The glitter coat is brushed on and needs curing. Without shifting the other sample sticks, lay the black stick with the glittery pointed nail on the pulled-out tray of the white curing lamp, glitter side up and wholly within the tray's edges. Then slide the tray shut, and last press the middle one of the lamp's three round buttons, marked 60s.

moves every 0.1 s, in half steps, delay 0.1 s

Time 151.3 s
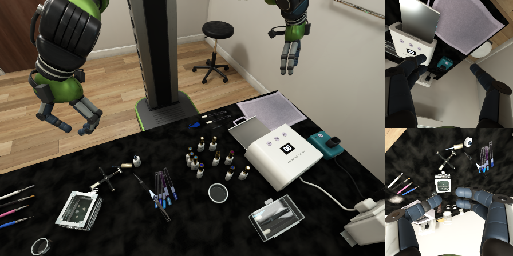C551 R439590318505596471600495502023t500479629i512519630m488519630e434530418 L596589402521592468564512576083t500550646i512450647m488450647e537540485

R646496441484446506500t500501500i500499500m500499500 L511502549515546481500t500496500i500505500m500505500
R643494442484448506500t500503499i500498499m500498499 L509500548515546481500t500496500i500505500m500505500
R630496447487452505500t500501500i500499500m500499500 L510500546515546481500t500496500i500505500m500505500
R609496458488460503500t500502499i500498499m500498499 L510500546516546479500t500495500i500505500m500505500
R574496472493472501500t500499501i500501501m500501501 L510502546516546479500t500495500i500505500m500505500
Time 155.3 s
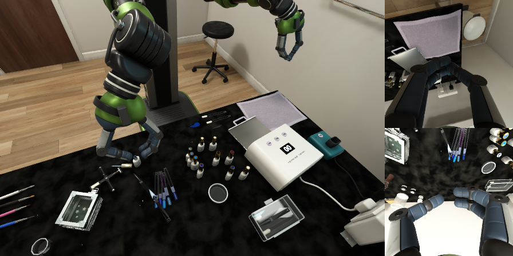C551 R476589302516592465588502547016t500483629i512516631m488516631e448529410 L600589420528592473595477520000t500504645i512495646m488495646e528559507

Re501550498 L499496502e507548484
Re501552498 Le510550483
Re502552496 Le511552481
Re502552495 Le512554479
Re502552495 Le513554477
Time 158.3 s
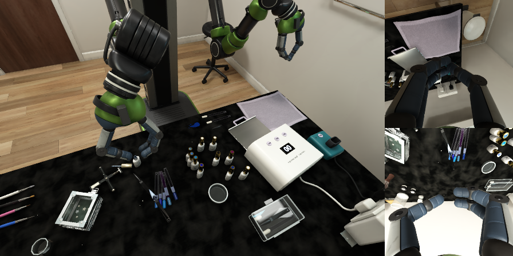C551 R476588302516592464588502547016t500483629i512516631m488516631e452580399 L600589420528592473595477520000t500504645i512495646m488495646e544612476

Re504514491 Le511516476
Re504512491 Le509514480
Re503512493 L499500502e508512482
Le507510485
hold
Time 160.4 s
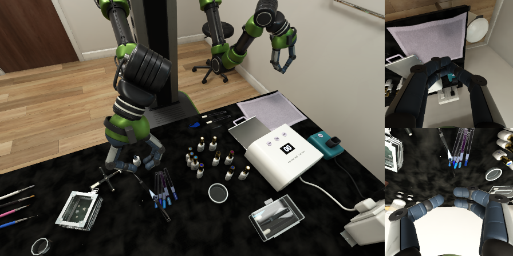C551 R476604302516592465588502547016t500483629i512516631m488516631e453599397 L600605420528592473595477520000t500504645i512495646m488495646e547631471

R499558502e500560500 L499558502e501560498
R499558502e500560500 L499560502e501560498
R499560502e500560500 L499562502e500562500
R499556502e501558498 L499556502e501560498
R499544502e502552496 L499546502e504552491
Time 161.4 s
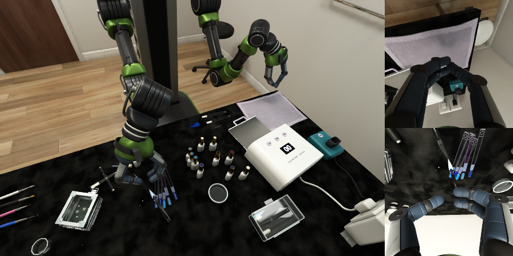C551 R476621302516592465588502547016t500483629i512516631m488516631e453617397 L600622420528592473595477520000t500504645i512495646m488495646e548649469

hold
R516522483
R534542463
R552564444499500502500
R559574433
R559578433501500503500
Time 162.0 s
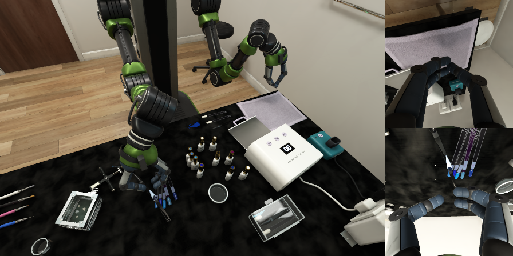C551 R479626298516592465588502547016t500483629i512516631m488516631e455615396 L600622420528592473595477520000t500504645i512495646m488495646e548649469

R555580437
R540578455
R526570472
R514550489
R506528496
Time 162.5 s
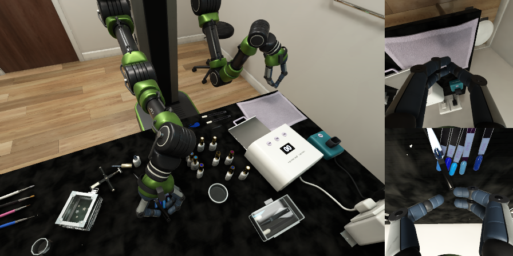C551 R489641287514593466588503547016t500483629i512516631m488516631e459600392 L600622420528592473595477520000t500504645i512495646m488495646e547649469

hold
hold
hold
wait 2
R495500506500502500500
R494504508
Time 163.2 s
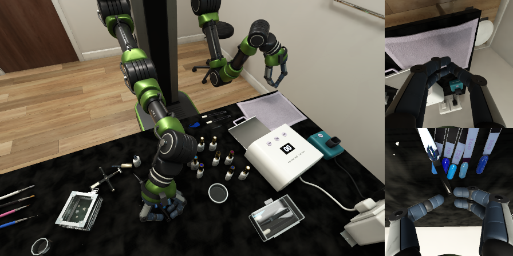C551 R490645286515593465588503547016t500483629i512516631m488516631e460597392 L600622420528592473595477520000t500504645i512495646m488495646e547649469

R494508508
R497510507500502500500
R498510505
R498510505
R498510504
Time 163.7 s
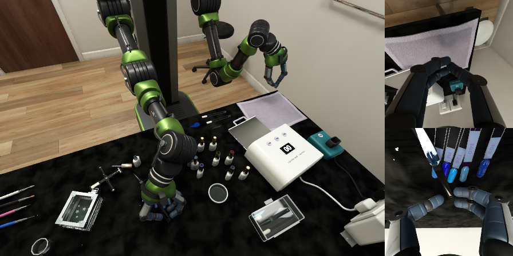C551 R490647286514593465589503546016t500483629i512516631m488516631e460599392 L600622420528592473595477520000t500504645i512495646m488495646e547649469

R498510504
R498508504
hold
R498498504
R497498503
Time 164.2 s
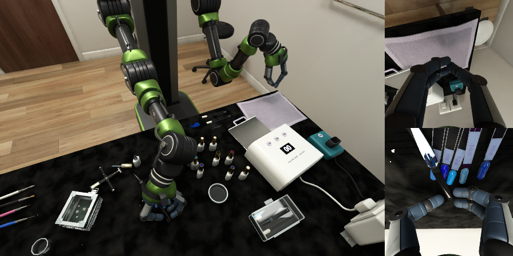C551 R490648286514593465589503545016t500483629i512515630m488516631e460598392 L600622420528592473595477520000t500504645i512495646m488495646e547649469

hold
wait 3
Rt500504500i500496501m500495500
R498500505t500505500i500495500
Rt500505500i500495500m500494499
Rt500505500i500495500m500494499
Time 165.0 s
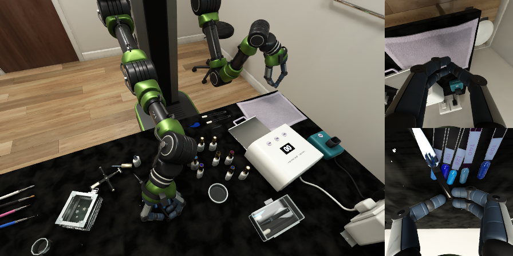C551 R490647286514593465589503545009t500487629i512512630m488512631e460598392 L600622420528592473595477520000t500504645i512495646m488495646e547649469

Rt500505500i500495500m500495500
Rt500505500m500495500
Rt500503500i500499501m500496500
Rt500502498i500499499m500500499
Rt500503497i500498499m500500499
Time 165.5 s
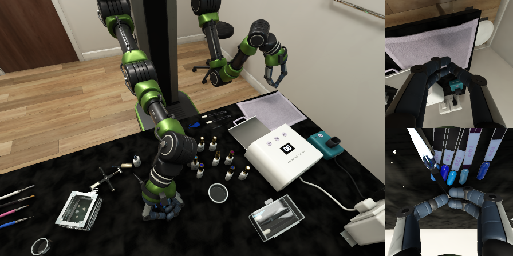C551 R490647286514593465589503545000t500491631i512509631m488505631e460599392 L600622420528592473595477520000t500504645i512495646m488495646e547649469

Rm500500499
R497500503t500504497i500496499m500498499
hold
hold
hold
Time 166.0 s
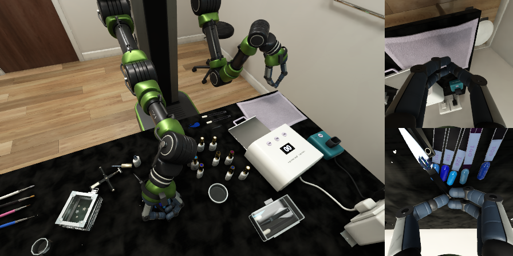C551 R490647286514593465589503545000t500491629i512509630m488505629e460599392 L600622420528592473595477520000t500504645i512495646m488495646e547649469

R498502504
hold
hold
R498488504
R498472504
R498448510500498500500
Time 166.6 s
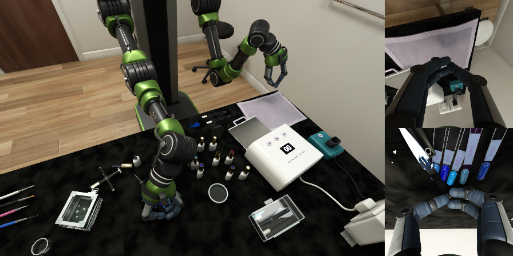C551 R489647287514593466589503545000t500491629i512509631m488504629e460599392 L600622420528592473595477520000t500504645i512495646m488495646e547649469

R498424519498494499500t500502499m500501500
R497404531498490499500i500497499m500501501
R499394541500486500500
R506390553500480500500
R520394566500476500500
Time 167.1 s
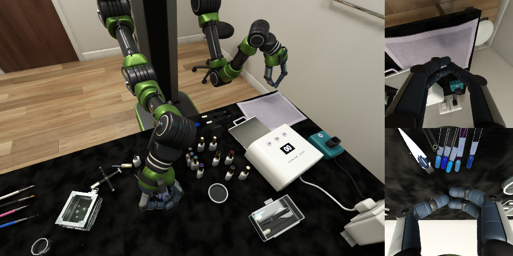C551 R489632290516593466587503550000t500492629i512509631m488505630e459604393 L600622420528592473595477520000t500504645i512495646m488495646e547649469

R545414580501470498500t500502499i500497498
R570438591501466498500
R591464599503464499500t500503499i500496498m500499499
R603482602503462499500
R609492603503462499500
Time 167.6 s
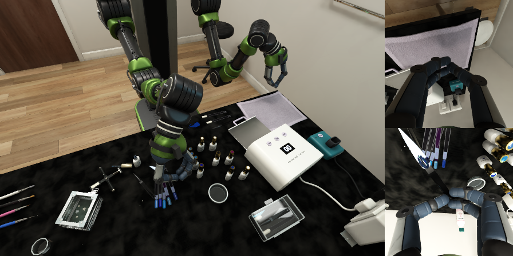C551 R500619306523592470575503566000t500492629i512509632m488505630e463611398 L600622420528592473595477520000t500504645i512495646m488495646e547649469

R611498603501460498500t500502499i500497498m500501500
R611498603501460498500
R611500603501460498500
R611498603501462498500
R611500603501462498500
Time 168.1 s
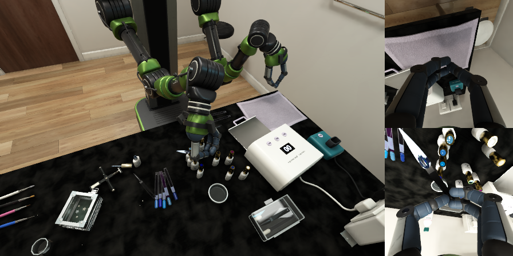C551 R522618325531592477556502583000t500492629i512510632m488505629e471617407 L600622420528592473595477520000t500504645i512495646m488495646e547649469

R611498603501462498500
R610498601501460498500
R610498601501460498500
R610502601501462498500
R611504599501466498500
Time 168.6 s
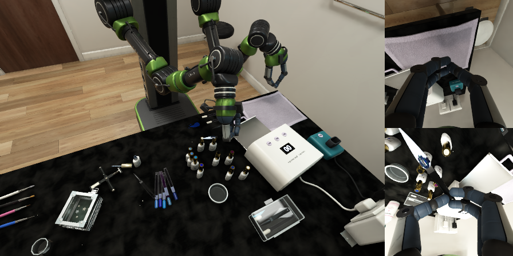C551 R543618344536592486533501594000t500492629i512510632m488505629e479620416 L600622420528592473595477520000t500504645i512495646m488495646e547649469

R609506594501468498500
R606510590501472498500
R602514584501476498500
R600518581501482498500
R596524574501484498500
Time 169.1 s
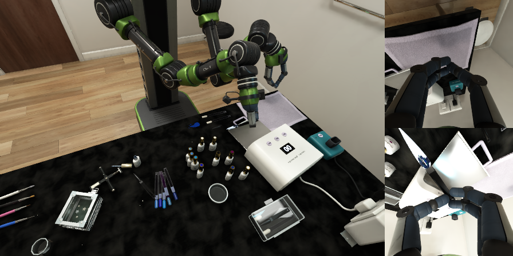C551 R564621362538592494515501599000t500492629i512510632m488505629e487619424 L600622420528592473595477520000t500504645i512495646m488495646e547649469

R581540563500488500500
R563556551500490500500
R540568533
R520568518
R507552508
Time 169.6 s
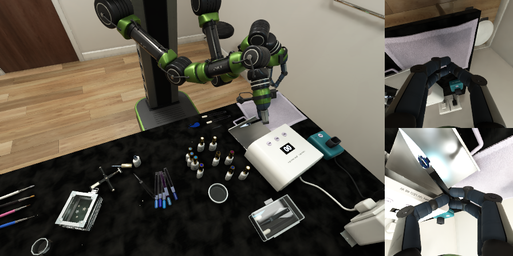C551 R577629372538592497508500600000t500492629i512510632m488505629e492618431 L600622420528592473595477520000t500504645i512495646m488495646e547649469

hold
R499512502
hold
hold
hold
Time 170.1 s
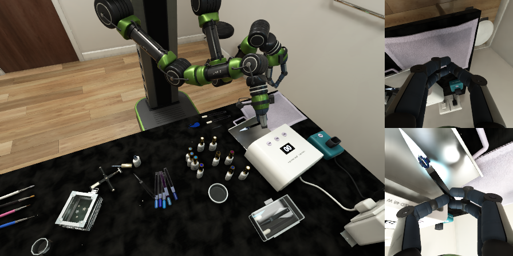C551 R578635372539592497507500600000t500492629i512510632m488505629e491621432 L600622420528592473595477520000t500504645i512495646m488495646e547649469

hold
hold
hold
R498498499
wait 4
R497506501502506510500
R499516502504512520500
R500524504505520528500
R500530504505522533500
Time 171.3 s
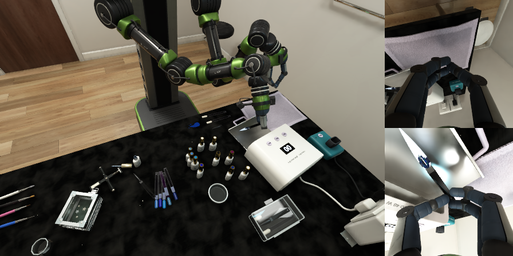C551 R578636372534594497510500599000t500492629i512510632m488505629e492619432 L600622420528592473595477520000t500504645i512495646m488495646e547649469

R499534506505520528500
R498538504503516523500
R497536503
R497530501
R497518501
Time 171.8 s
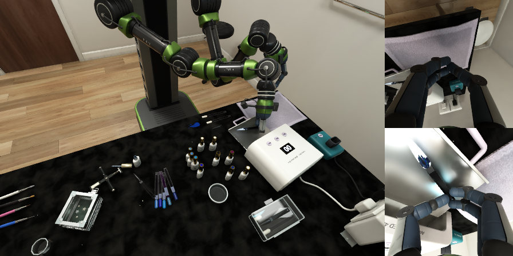C551 R578643373518598496521500598000t500492629i512510632m488505629e498608432 L600622420528592473595477520000t500504645i512495646m488495646e547649469

hold
hold
hold
hold
Rt500500499i500498498m500501500
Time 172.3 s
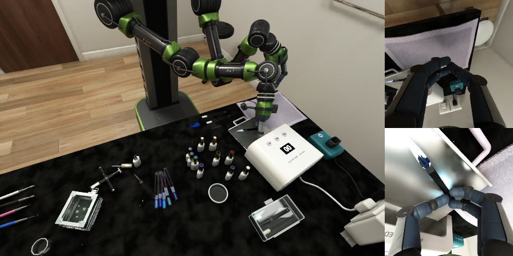C551 R578645373517598496522500598000t500492629i512510631m488505629e498608432 L600622420528592473595477520000t500504645i512495646m488495646e547649469

Rt500496500i500502499m500506501
Rt500491500i500507499m500511501
Rt500490501i500509500m500511501
hold
hold
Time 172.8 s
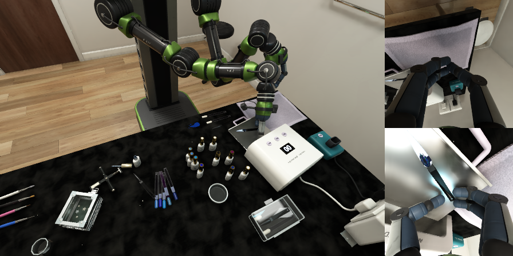C551 R578645373517598496522500598015t500483629i512516630m488516631e498608432 L600622420528592473595477520000t500504645i512495646m488495646e547649469

Ri500501500
hold
R497484503
R495458502
R492424503
R488394503
R478378501
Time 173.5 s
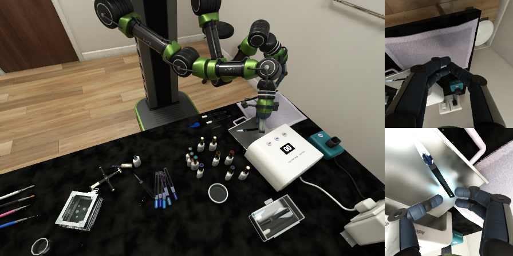C551 R578641373517598496522500598020t500481630i512518631m488518631e498607432 L600622420528592473595477520000t500504645i512495646m488495646e547649469

R461372493500502500500
R440382477500506500500
R413408458502512501500
R392438442502516501500 L480502491503504499500
R379466432502520501500 L448512474509510495500
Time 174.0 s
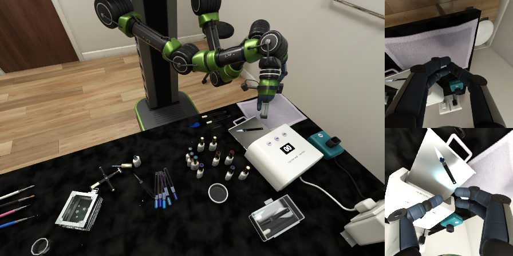C551 R571619370517598495524500597020t500481630i512518631m488518631e498603429 L600622420528592473595477520000t500504645i512495646m488495646e547649469

R371484426500520500500 L412522458514518493500
R367494424500520500500 L385530443519524491500
R366496422500520500500 L371532437522526490500
R368496422500520500500 L365534434524526491500
R368498422499522502500 L363536433524528491500
